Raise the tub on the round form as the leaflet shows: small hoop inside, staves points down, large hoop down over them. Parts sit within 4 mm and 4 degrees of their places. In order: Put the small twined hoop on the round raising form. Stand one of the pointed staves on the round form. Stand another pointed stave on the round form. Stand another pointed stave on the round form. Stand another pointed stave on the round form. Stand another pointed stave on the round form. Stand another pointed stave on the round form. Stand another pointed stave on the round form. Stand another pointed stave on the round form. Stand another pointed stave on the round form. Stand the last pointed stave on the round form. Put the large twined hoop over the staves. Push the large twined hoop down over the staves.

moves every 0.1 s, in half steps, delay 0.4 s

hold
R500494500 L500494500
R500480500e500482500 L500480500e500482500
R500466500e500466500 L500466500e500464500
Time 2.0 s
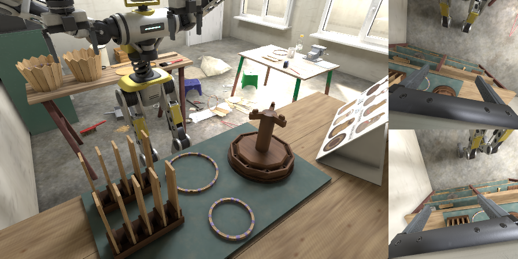C536 R406560430500600500580500561110e344522463 L490557477500600500580500560110e537516531

R500460500e500460500 L500462500e500458500
R500468500e498464500 L500468500e502464500
R500480500e498478500 L500480500e502478500
R500494500
hold
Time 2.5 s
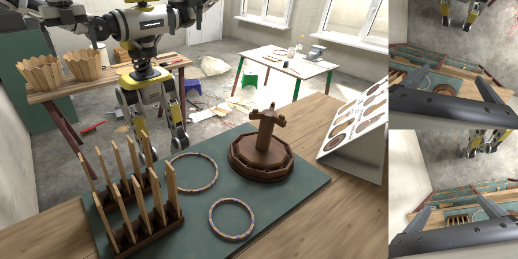C536 R406555430500600500580500560110e344518463 L490552477500600500580500560110e537512531

hold
hold
R500500500
B500500506
B501500520
R502500500 B502500538
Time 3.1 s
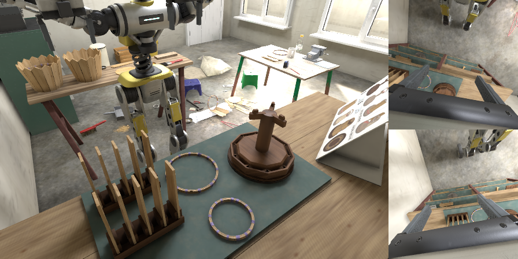C536 R406551430500600500580500561110e344513463 L490549477500600500580500560110e537507531

B503500552
L504500502 B503500557
R502500500 L502500502 B503500553
B502500542
B501500525
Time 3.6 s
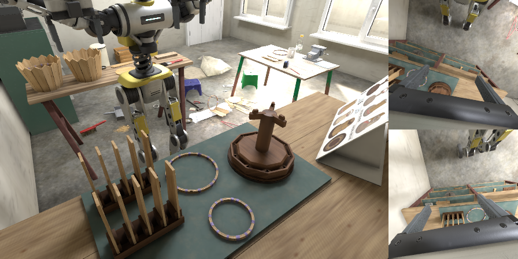C536 R415551427500600500574500567110e349513457 L495548482500600500575500567110e537506537

R496500500 L498500498 B503500508
B510500499
B522500498
B534500499
B545500500
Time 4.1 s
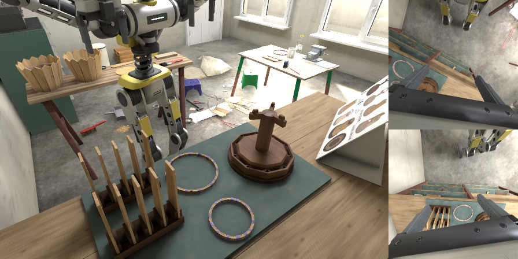C536 R434551425500600500563500577110e366512443 L505548491500600500563500577110e538507554

B553500500
B559500500
B562500500
B564500500
B562500500
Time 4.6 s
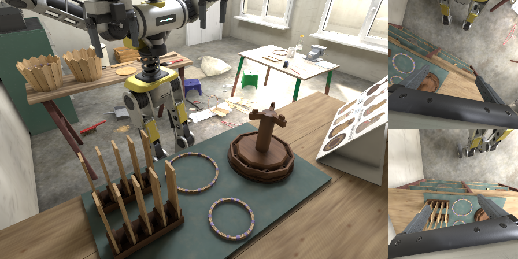C536 R446551414500600500564500577110e376513434 L518548480500600500564500577110e549507545

B558500500
B552500500
R498498502 B544500500
B534500500
B523500500
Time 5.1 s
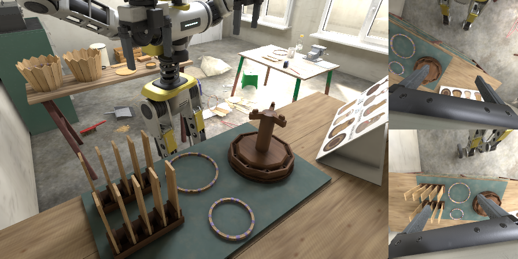C536 R473552392500600500564500577110e403513412 L545549458500600500564500577110e575507523

B511500499
B503500493
B500500482
B501500473
L498500498 B501500475
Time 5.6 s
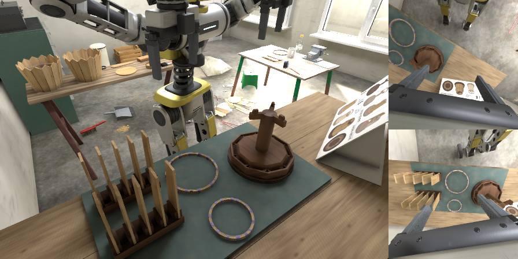C536 R488551379500600500564500577110e420513398 L560549445500600500564500577110e592507509

B501500487
hold
L502500502
hold
hold
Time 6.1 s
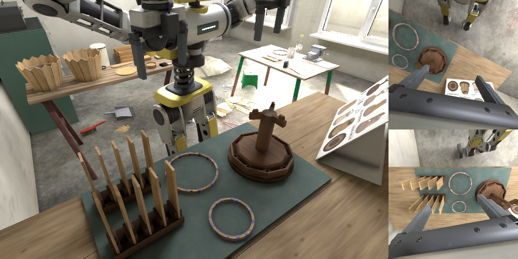C536 R480551380500600500569500572110e414513402 L556549440500600500569500572110e593507501

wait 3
L502502496498502500500
L505508488494506502500
L511516477488510503500
L518524467482514505500
L523532457476520505500
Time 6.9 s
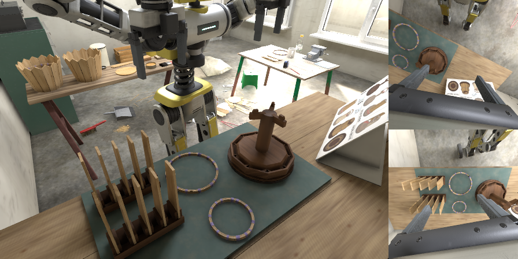C536 R480551380500600500569500572110e414513402 L556548440500600500569500572110e593507501

L527536447470526502500e532550504
L532538440464530500500e536560508
L536540434458532498500e535566514
L540540432452536493500e535572520
L544540434449538487500e535580526
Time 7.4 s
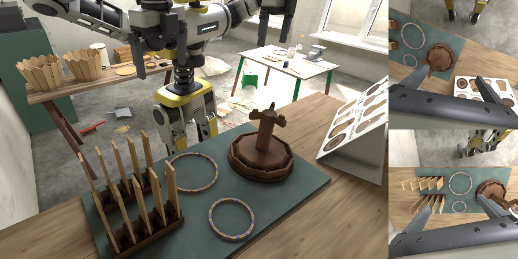C536 R480551380500600500569500572110e414513402 L560554433496599487577512563110e598512501

L548538441445538479500e530584532
L547534447444540471500e526588540
L547530457442540463500e520592543
Re502498500 L544526470443538455500e513590553
L537522486443536449500e507582558
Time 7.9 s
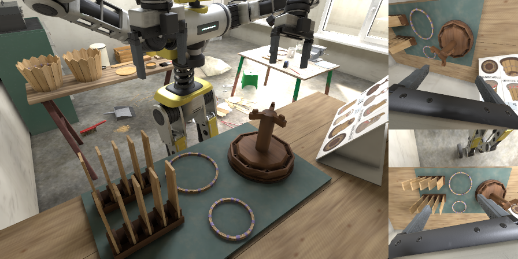C536 R480551380500600500569500572110e414513402 L570565415490586451593526527110e607531505

L528520500445534443500e500578564
L519516513448532437500e494572566
L506516526452530433500e488566565
L494516538456528431500e484556567
L483514543458526431500e482546565
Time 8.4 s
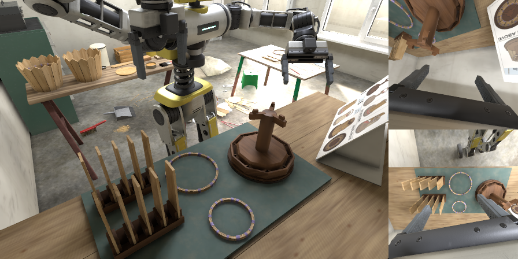C536 R480551380500600500569500572110e414513402 L582573405491553416598490484110e612555518

L473516549462524436500e480536561
L465516550467524440500e481526555
L461516550471522444500
L459516548475520448500
L461516544478518457500
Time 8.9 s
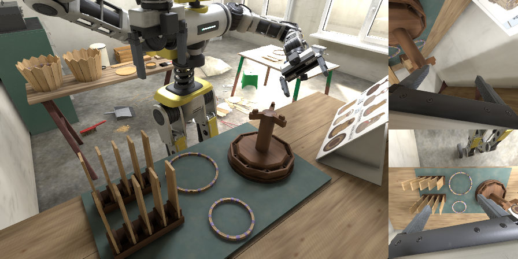C536 R480551380500600500569500572110e414513402 L582577413487518403564427478110e609571536

L466514536482516465500
L472512528488512473500
L479506521491508481500
L489504511494506492500
L496502504498502498500
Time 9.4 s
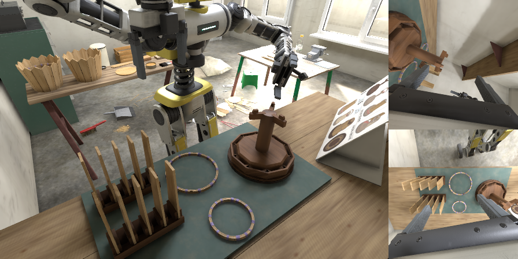C536 R480551380500600500569500572110e414513402 L572582427472502404515401493110e604577550

L500502500
hold
hold
hold
R500500498500502500500
